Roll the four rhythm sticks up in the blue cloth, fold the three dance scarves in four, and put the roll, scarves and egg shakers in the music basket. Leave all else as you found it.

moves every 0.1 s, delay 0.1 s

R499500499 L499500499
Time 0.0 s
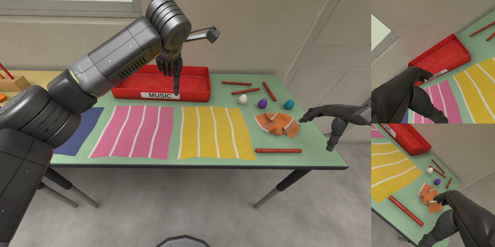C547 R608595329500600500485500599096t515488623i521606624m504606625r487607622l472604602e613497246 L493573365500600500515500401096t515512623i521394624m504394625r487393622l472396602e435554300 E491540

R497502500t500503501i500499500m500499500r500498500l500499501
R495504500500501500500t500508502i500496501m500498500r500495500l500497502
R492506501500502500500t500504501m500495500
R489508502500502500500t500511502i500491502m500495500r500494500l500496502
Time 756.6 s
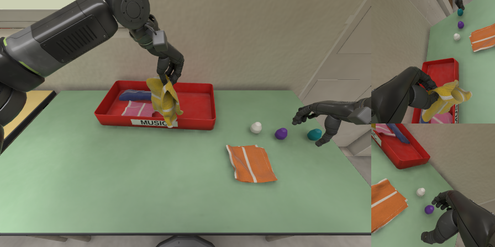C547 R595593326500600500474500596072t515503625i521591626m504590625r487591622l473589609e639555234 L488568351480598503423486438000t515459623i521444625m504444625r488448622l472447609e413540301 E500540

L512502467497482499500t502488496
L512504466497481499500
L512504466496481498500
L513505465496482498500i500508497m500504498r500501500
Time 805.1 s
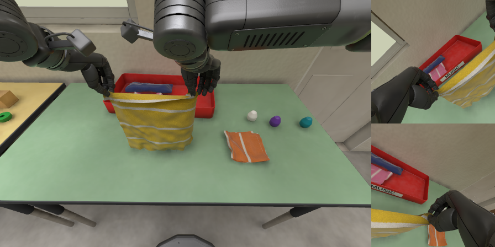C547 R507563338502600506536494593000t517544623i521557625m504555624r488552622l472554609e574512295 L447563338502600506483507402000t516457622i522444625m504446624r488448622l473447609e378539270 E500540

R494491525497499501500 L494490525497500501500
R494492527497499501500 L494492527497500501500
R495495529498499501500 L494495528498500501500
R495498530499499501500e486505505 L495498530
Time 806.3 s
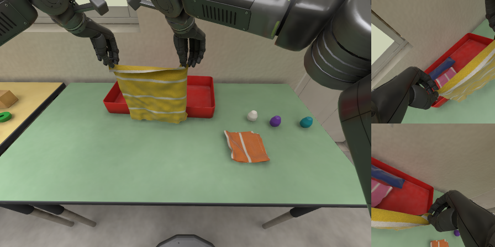C547 R500561370500600500534500594000t517544623i521557625m504555624r488552622l472554609e557520301 L441561370500600499482499402000t516457622i522444625m504446624r488448622l473447609e392536286 E500540

R501514493 L501514493
R501516491 L501516491
R501516489 L500516489
R501516487 L500516487
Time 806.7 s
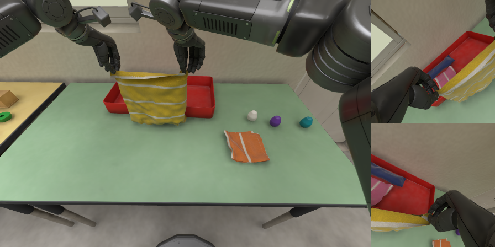C547 R500566368500600500534500594000t517544623i521557625m504555624r488552622l472554609e559522302 L441566368500600500482500402000t516457622i522444625m504446624r488448622l473447609e390539285 E500540

R500516485 L501516485
R501517483 L501517483
R501518481e508499499 L500517481
R501518480 L501517479
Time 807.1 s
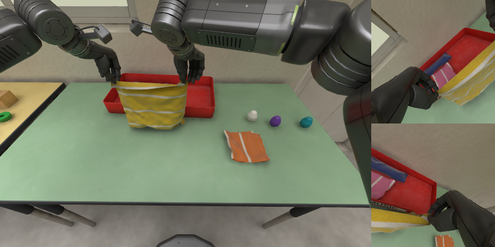C547 R500573362500600501534499594000t517544623i521557625m504555624r488552622l472554609e564523303 L441573362500600500482500402000t516457622i522444625m504446624r488448622l473447609e384543280 E500540

R500517479 L500518478
R501518479499500500500 L501519479
R501518480 L501517480
R501518481 L501517481
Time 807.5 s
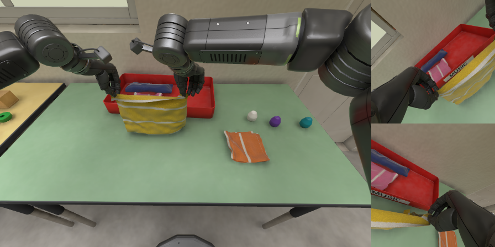C547 R500580355500600500534500594000t517544623i521557625m504555624r488552622l472554609e566524303 L441580355500600500482500402000t516457622i522444625m504446624r488448622l473447609e381546277 E500540

R501518481 L500517481e491504488
R500517481 L500517482e492504489
R500517482 L500517482e492503488
R501517482 L501518482e492507489
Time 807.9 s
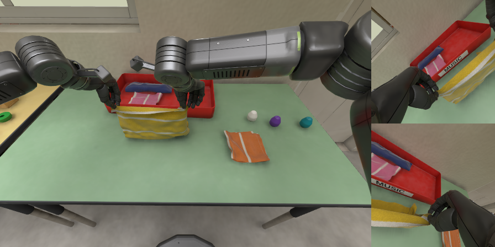C547 R500586348500600500534500594000t517544623i521557625m504555624r488552622l472554609e568526303 L441586348500600500482500402000t516457622i522444625m504446624r488448622l473447609e377548272 E500540

R501517482 L501517482e494505490
R501520481 L501519481e494507490
R500517482 L501516482
R500518482 L500519481
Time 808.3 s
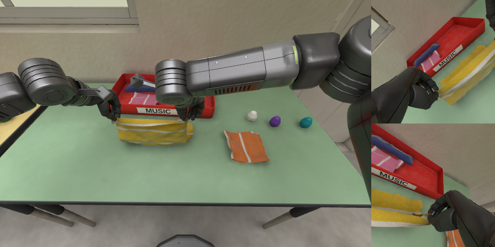C547 R500594341500600500534500594000t517544623i521557625m504555624r488552622l472554609e568528304 L441594341500600500482500402000t516457622i522444625m504446624r488448622l473447609e375551268 E500540

R501518482 L500518482
R501518481 L501518481
R501518481 L501517481
R500518481e496504502 L500518481
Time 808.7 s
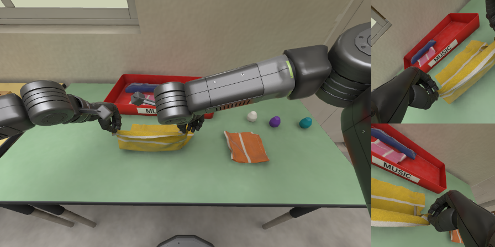C547 R500602333500600500534500594000t517544623i521557625m504555624r488552622l472554609e567532306 L441602333500600500482500402000t516457622i522444625m504446624r488448622l473447609e372554262 E500540

R500518481 L500518481
R500518481 L500518480
R501518481 L501517480
R501517481 L501517481
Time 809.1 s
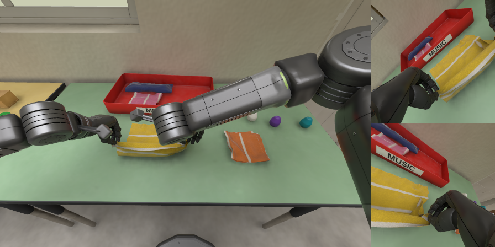C547 R500608326500600500534500594000t517544623i521557625m504555624r488552622l472554609e566533306 L441608326500600500482500402000t516457622i522444625m504446624r488448622l473447609e370556259 E500540

R501516481 L501517482
R501516482 L500516483
R501515483 L500514483
R500513484 L501513484
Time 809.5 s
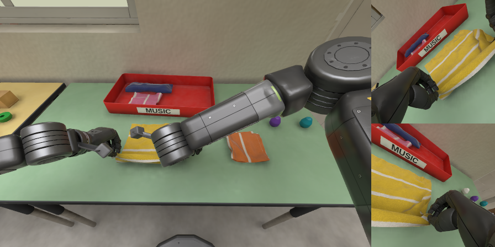C547 R500614319500600500534500594000t517544623i521557625m504555624r488552622l472554609e564537307 L441614319500600500482500402000t516457622i522444625m504446624r488448622l473447609e368558254 E500540

R500512485 L501512485
R501511486e492504501 L501511486
R501510487 L501509487
R501508488 L500508488
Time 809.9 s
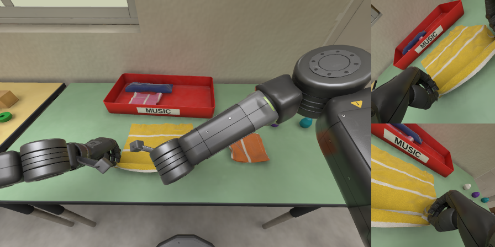C547 R500619313500600500534500594000t517544623i521557625m504555624r488552622l472554609e561540308 L441619313500600500482500402000t516457622i522444625m504446624r488448622l473447609e367560251 E500540

R500507490 L500507490
R501505493 L501505493
R501503497 L501503496
hold
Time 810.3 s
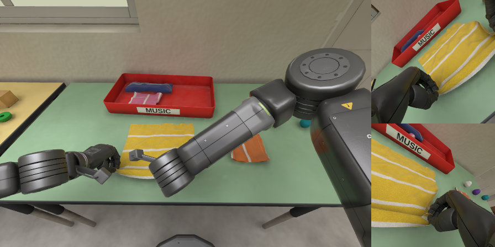C547 R500622309500600500534500594000t517544623i521557625m504555624r488552622l472554609e559541309 L441622309500600500482500402000t516457622i522444625m504446624r488448622l473447609e367560249 E500540

hold
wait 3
L501500501
hold
hold
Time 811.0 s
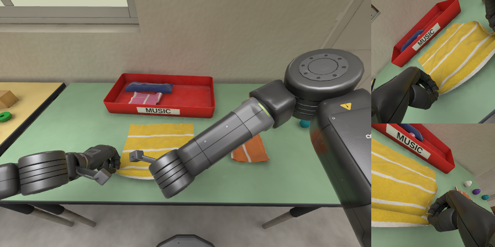C547 R500622309500600500534500594000t517544623i521557625m504555624r488552622l472554609e559541309 L441622309500600500482500402000t516457622i522444625m504446624r488448622l473447609e367560249 E500540

hold
R502500499502500504500 L503501499
R504500499503501508500 L504501499
R507500498503502511500 L505501499
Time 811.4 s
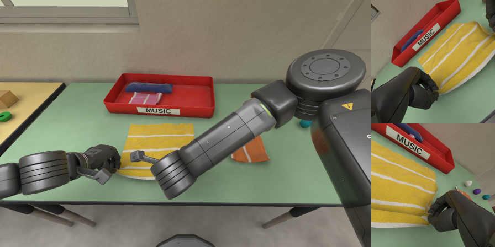C547 R501622309495600502535500594000t517544623i521557625m504555624r488552622l472554609e561542309 L442622309500600500482500402000t516457622i522444625m504446624r488448622l473447609e367560250 E500540

R507500497504503514500e526512500 L506501499e502498507
R507500497505503516500e531521499 L506502499
R508501498505503516500e533521498 L505502499
R508500498505503516500e532518496 L505502498
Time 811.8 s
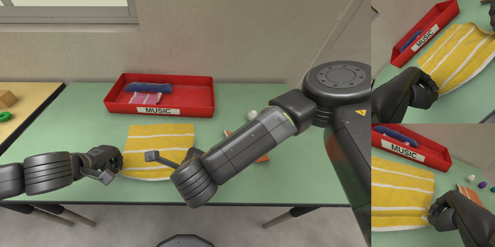C547 R502621308478597507538502593000t517544623i521557625m504555624r488552622l472554609e569546308 L443622309500600500482500402000t516457622i522444625m504446624r488448622l473447609e368560252 E500540

R507501498505503517500e532522494 L504502498
R506501498505503517500e534529492 L503501499
R507502498505503517500t500508497i499493498e534535488 L503501500
R506501498504502514500t500506498i499494498e530534486
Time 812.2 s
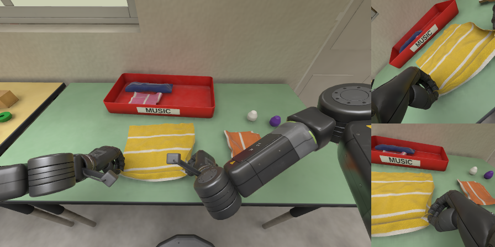C547 R504621308456589515541505591000t516544623i521557625m504555624r488552622l472554609e582555306 L445623308500600500482500402000t516457622i522444625m504446624r488448622l473447609e368560253 E500540

R505501498503502511500t500505498e525530487
R504500498502501507500t500502499i500496498m500501500r500502500l500502500e516522489
R503500499t499496501i500499499m500502501r500505500l500505500e509515492
R503500499t499488501i500505500m500507501r500508499l500509500e506510495
